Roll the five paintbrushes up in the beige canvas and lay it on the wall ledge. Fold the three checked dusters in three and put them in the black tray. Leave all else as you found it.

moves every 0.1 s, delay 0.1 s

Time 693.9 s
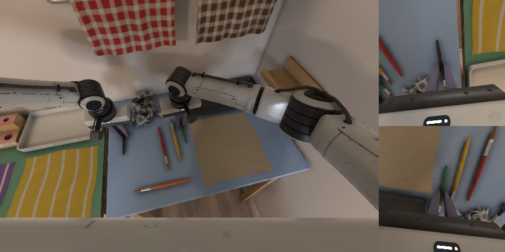C556 R491643347496598517403501475011e557564297 L435643336496598517402499482011e388536285 E500556

R500500500500500500494 L500500500500500500494
R500500500500500500494 L500500500500500500494
R500500500500500500495 L500500500500500500495
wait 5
R500499500 L500498500
R500497500 L500496499
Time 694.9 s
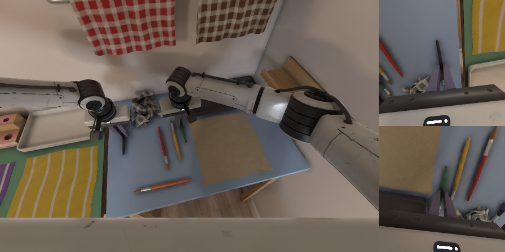C556 R491643347496598517403501475011e557564297 L435643336496598517402499482011e388536285 E500556

R501493499 L500493498
R501490499 L501491497
R501489499 L502488497
R501488498 L502487496
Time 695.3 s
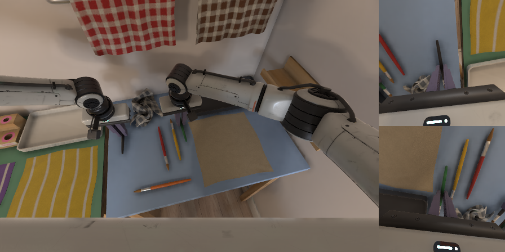C556 R491640347496598517403500475011e558563297 L435640335496598517402499482011e387535284 E500556

R501488498 L501488496
R501489499 L501490497
R500493499 L501492498
R500496499 L501496499
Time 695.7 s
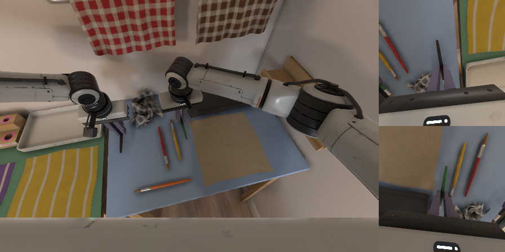C556 R492635346496598517403501475011e559561298 L436635333496598517402499482011e385533283 E500556

L500499499
hold
L500500500
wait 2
R503500498500500499500
R507500496500500498500
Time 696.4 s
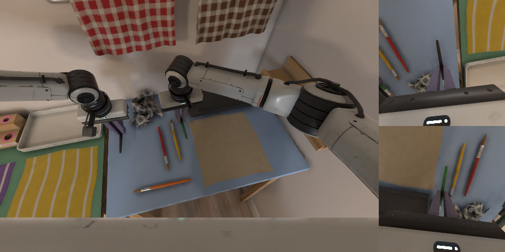C556 R492634346496598517403501475011e560561298 L436634333496598517402499482011e385532283 E500556

R514500493501500497500
R521500491501500495500
R526500488501501493500
R529500486502501492500
